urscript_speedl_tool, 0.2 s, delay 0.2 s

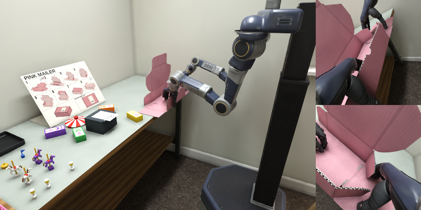R 152 521 1470, -4 99 -13, -96 0 27, 83, tips 15 -1 125, 21 100 125, 4 95 125, -12 95 122, -28 96 107. L 83 531 1246, -3 100 6, 25 7 -96, 96, tips 16 8 123, 21 -106 124, 4 -107 125, -12 -107 122, -28 -103 103. Base. Camera 1324, -1 41 91, 100 2 0

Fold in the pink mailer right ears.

speedl(in_tool([0.095, 0.016, -0.003, -0.10, -0.09, 0.36]), a=5) # right
rq_move(36) # right
set_thumb([0.000, 0.000, 0.000]) # right
set_index([-0.003, -0.011, 0.005]) # right
set_middle([0.000, 0.000, 0.000]) # right
set_ring([0.000, 0.000, 0.000]) # right
set_little([0.000, 0.000, 0.000]) # right
speedl(in_tool([0.000, 0.000, 0.000, 0.00, 0.00, 0.00]), a=5) # left
rq_move(31) # left
set_thumb([0.000, 0.000, 0.000]) # left
set_index([0.000, 0.000, 0.000]) # left
set_middle([0.000, 0.000, 0.000]) # left
set_ring([0.000, 0.000, 0.000]) # left
set_little([0.000, 0.000, 0.000]) # left
set_base([0.000, 0.000, 0.00])
